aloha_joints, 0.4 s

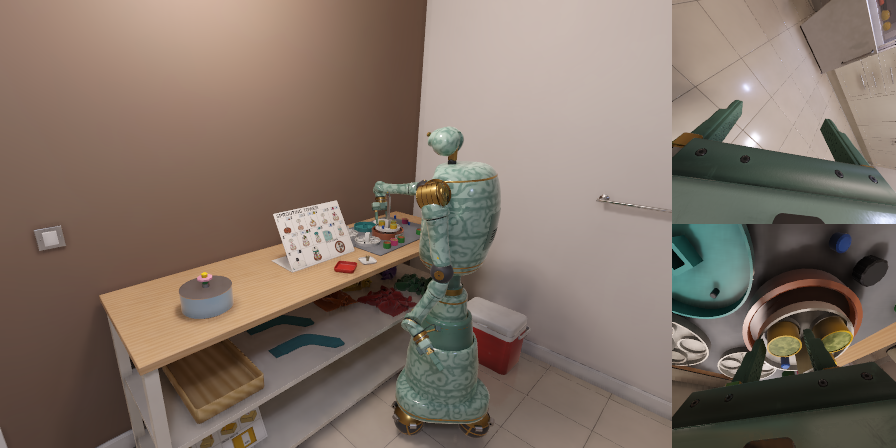R joints 67 34 -56 43 120 -121 -84, 535 -349 946, -23 25 -94, -76 -65 1, 53. L joints -14 2 3 46 12 -93 61, -77 326 589, -75 26 -60, -18 80 57, 110. Torso joints 407. Base. Camera -395 1623 1621, 52 -80 -30, -84 -54 0
[-0.252, 0.031, 0.059, 0.799, 0.211, -1.631, 1.068, 1.00, 1.172, 0.592, -0.985, 0.757, 2.086, -2.114, -1.471, 0.48, 0.407, 0.000, 0.000, 0.000]

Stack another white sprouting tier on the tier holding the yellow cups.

[-0.252, 0.031, 0.059, 0.800, 0.211, -1.631, 1.068, 1.00, 1.182, 0.611, -0.988, 0.803, 2.115, -2.145, -1.426, 0.48, 0.407, 0.000, 0.000, 0.000]
